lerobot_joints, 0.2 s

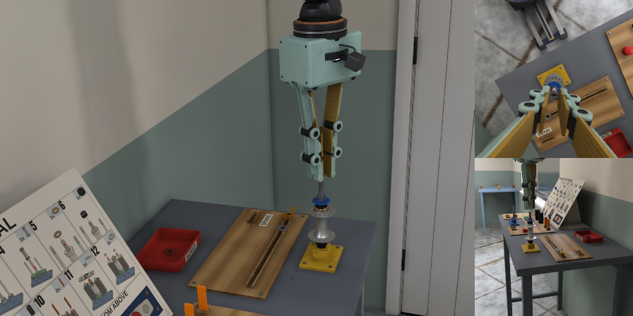R joints 7 33 105 0 41 -152, 762 -93 198, 0 0 -100, 57 82 0, 16. Torso joints 164. Camera 548 861 612, 34 -86 -37, -94 -35 -6
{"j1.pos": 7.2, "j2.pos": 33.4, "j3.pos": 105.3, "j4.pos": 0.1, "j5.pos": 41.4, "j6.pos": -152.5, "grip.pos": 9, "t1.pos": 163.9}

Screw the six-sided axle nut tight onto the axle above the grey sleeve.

{"j1.pos": 7.2, "j2.pos": 33.7, "j3.pos": 105.4, "j4.pos": 0.1, "j5.pos": 41.0, "j6.pos": -152.4, "grip.pos": 5, "t1.pos": 163.9}
